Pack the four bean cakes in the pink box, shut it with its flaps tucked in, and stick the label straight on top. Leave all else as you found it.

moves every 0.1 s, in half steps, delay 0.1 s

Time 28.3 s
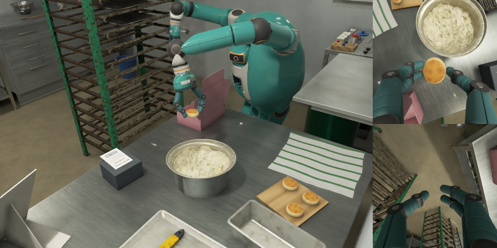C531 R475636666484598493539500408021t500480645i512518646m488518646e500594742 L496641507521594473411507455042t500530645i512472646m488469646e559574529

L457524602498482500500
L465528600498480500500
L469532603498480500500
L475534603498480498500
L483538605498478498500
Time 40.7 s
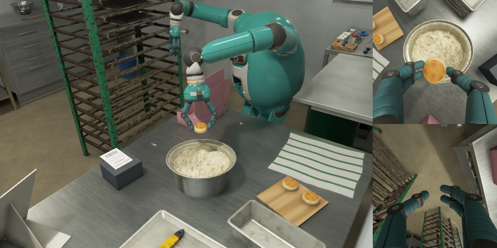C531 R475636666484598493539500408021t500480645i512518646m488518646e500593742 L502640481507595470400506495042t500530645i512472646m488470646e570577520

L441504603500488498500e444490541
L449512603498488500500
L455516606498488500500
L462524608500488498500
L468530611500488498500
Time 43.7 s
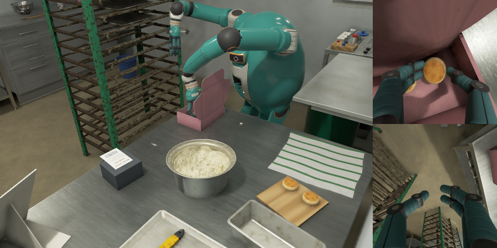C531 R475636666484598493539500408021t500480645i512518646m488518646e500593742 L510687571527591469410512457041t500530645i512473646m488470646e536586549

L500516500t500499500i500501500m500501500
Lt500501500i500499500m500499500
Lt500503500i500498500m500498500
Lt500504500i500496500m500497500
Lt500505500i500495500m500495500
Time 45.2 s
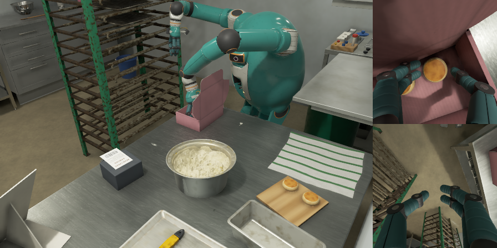C531 R475636666484598493539500408021t500480645i512518646m488518646e500593742 L509687571526591469410511457058t500540646i512464646m488464646e536588549

L498416498t500501500i500497500m500497500
L482408493500502500500
L465410488500504500500t500501500m500497500
L447412479502504500500
L438414469504504502500
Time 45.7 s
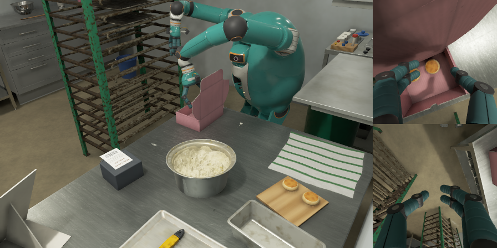C531 R475636666484598493539500408021t500480645i512518646m488518646e500593742 L504663569525592469409511459061t500540646i512462646m488462646e541575547

L442416459504506502500e512474503
L453418448504508502500e514474499
L468426428504510504500
L488440413506512504500
L515460403506512504500
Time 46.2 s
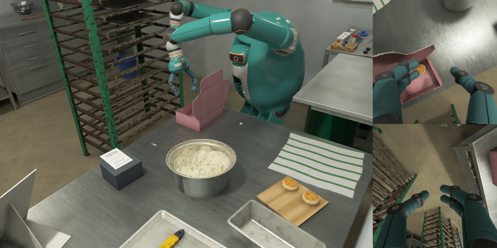C531 R475636666484598493539500408021t500480645i512518646m488518646e500593742 L491641554521594472406511466061t500540646i512461646m488461646e546569545

L535480400506512504500
L551496402504510502500
L561508407504510502500
L567518411504510502500e581506442
L571524414504508502500e583506450
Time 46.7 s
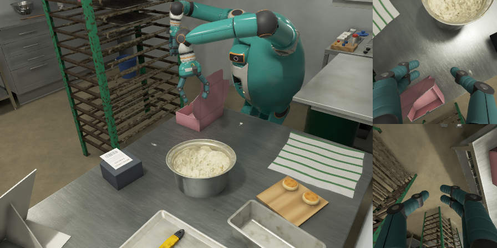C531 R475636666484598493539500408021t500480645i512518646m488518646e500593742 L503639528515596475403509477061t500540646i512461646m488461646e564568528

L574528418504508502500
L574530420504508500500
L576534424504508500500
L576536426504508502500
L578536426504508502500
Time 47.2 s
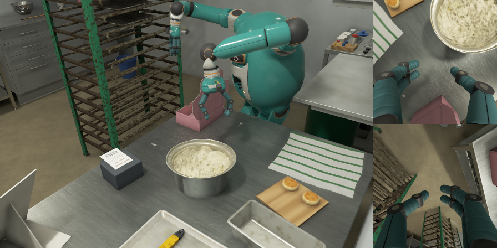C531 R475636666484598493539500408021t500480645i512518646m488518646e500593742 L524647506511597478401508485061t500540646i512461646m488461646e588572516

L578538428504508500500
L578540428502506500500
L578540430502506502500
L578540432504508502500
L580540430504508500500
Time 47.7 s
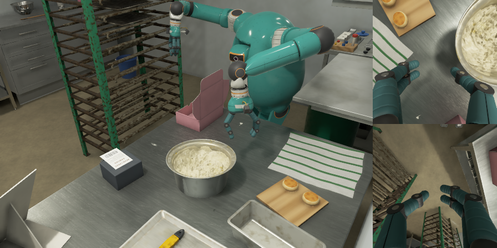C531 R475636666484598493539500408021t500480645i512518646m488518646e500593742 L545658486508598481401507493061t500540646i512461646m488461646e609579512

L578540432504508500500
L578542432504508502500
L578544432504508502500
L578542432504510500500
L575540434502510500500
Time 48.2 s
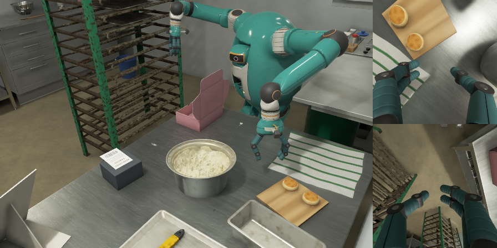C531 R475636666484598493539500408021t500480645i512518646m488518646e500593742 L567670467505599485400506501061t500540646i512461646m488461646e622583512

L567536439502508502500
L552526453502508502500
L536518468502506500500
L517510485
hold
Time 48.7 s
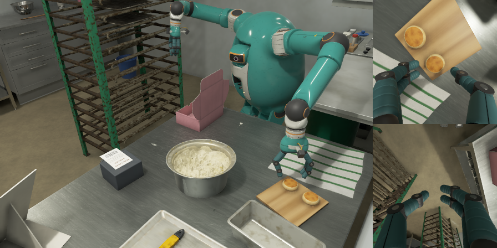C531 R475636666484598493539500408021t500480645i512518646m488518646e500593742 L582677454504599488400504508061t500540646i512461646m488461646e623585512

L500500500
hold
L500502500t500499500i500501500m500501500
L500514500t500496499i500503500m500503500
L502528502t500499500i500500501m500500501
L500536502i500501500m500501500
L498538502
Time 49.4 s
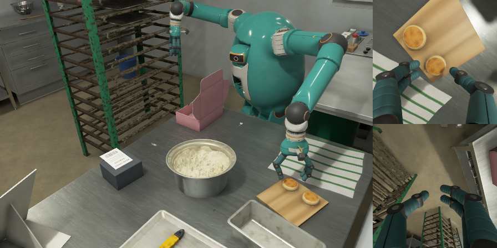C531 R475636666484598493539500408021t500480645i512518646m488518646e500593742 L582681454504599487400505508057t500538645i512463647m488463647e621585511

L500536500
L500530500t500496500i500504500m500504500
L500516500t500495500i500505500m500505500
L500504500t500495500i500505500m500505500
Lt500495500i500505500m500505500
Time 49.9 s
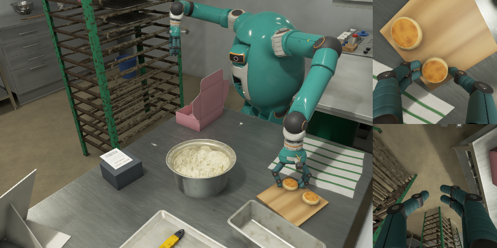C531 R475636666484598493539500408021t500480645i512518646m488518646e500593742 L582689454504599487400505508054t500537646i512465647m488465647e617587510

Lt500495500i500505500m500505500
Lt500499500i500505500m500499500
Li500501500m500499500
Lt500496499i500502499m500503499
L500498500t500493498i500503499m500506499
L500482500
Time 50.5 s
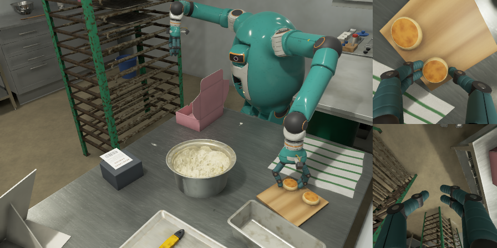C531 R475636666484598493539500408021t500480645i512518646m488518646e500593742 L582689454503599487400504507048t500535646i512470646m488468646e617587510

L496460502t500494499
L486446509500498500500i500504499
L469440516500496500500
L447436527500494500500
L426434538500492498500
